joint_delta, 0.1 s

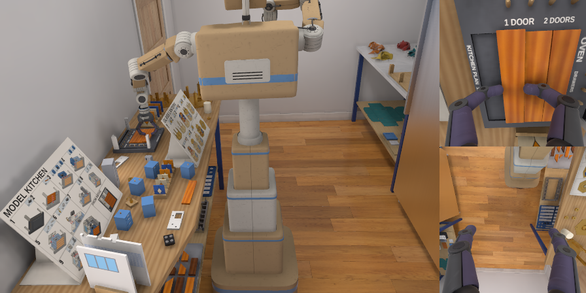R joints 116 10 -101 90 -84 25 79, 391 -120 398, 0 0 -100, 0 100 0, 126, tips 0 -74 146, 0 74 147. L joints 23 67 -61 60 -50 -3 -14, 225 597 28, -2 0 -100, -1 100 0, 31, tips 0 25 130, 0 -23 130. Torso joints 752. Base. Camera -1588 -21 959, 87 10 -49, 7 -99 -7

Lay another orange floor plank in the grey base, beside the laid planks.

L506494499491497499496485t500491496i500513494 B500500500
